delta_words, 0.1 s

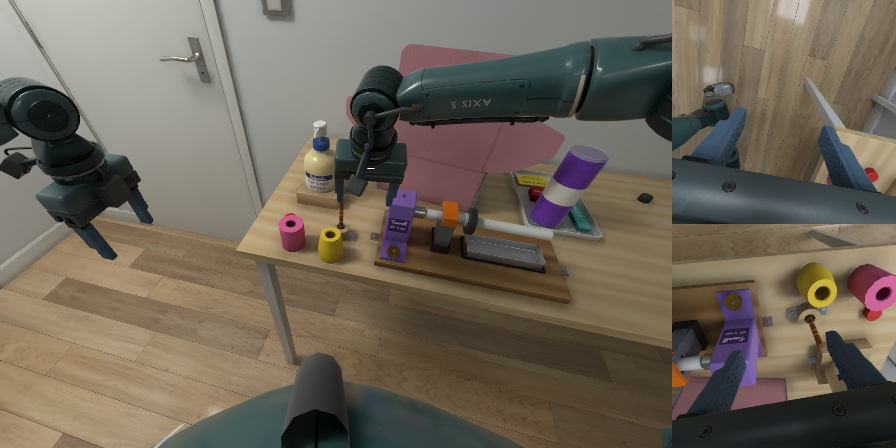R 54 344 426, 0 97 25, -100 -3 9, 82. L -350 348 333, 0 100 0, 24 1 97, 74. Base. Head -3 44. Camera 527, 0 70 72, 100 0 0

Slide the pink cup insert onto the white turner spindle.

R left 44 down 3 away 1 tipaway 9 ccw 14 L right 0 B500500500
